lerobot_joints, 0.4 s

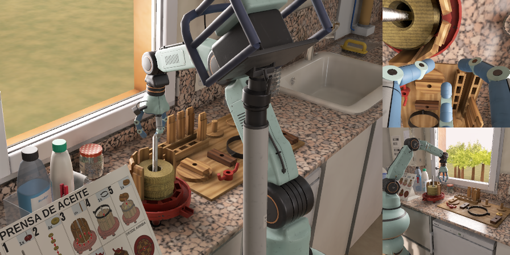R joints 12 24 84 4 66 14, 530 -101 210, 3 4 -100, 89 -46 0, 39, tips 0 -28 147, 24 14 147, -24 14 147. Torso joints 306. Base. Camera -557 1100 1060, 55 -71 -45, -78 -63 4
{"j1.pos": 12.2, "j2.pos": 23.9, "j3.pos": 83.8, "j4.pos": 4.2, "j5.pos": 66.0, "j6.pos": 13.6, "grip.pos": 28, "thumb_x.pos": 0.0, "thumb_y.pos": -27.6, "thumb_z.pos": 146.6, "index_x.pos": 24.0, "index_y.pos": 14.2, "index_z.pos": 146.9, "middle_x.pos": -23.8, "middle_y.pos": 13.7, "middle_z.pos": 146.9, "t1.pos": 305.6, "forward.pos": 0.0, "left.pos": 0.0, "turn_left.pos": 0.0}

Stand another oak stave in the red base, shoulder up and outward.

{"j1.pos": 11.0, "j2.pos": 27.7, "j3.pos": 78.2, "j4.pos": 2.1, "j5.pos": 68.5, "j6.pos": -1.8, "grip.pos": 28, "thumb_x.pos": 0.0, "thumb_y.pos": -27.7, "thumb_z.pos": 146.5, "index_x.pos": 24.1, "index_y.pos": 14.4, "index_z.pos": 146.8, "middle_x.pos": -23.9, "middle_y.pos": 13.7, "middle_z.pos": 146.9, "t1.pos": 305.6, "forward.pos": 0.0, "left.pos": 0.0, "turn_left.pos": 0.0}
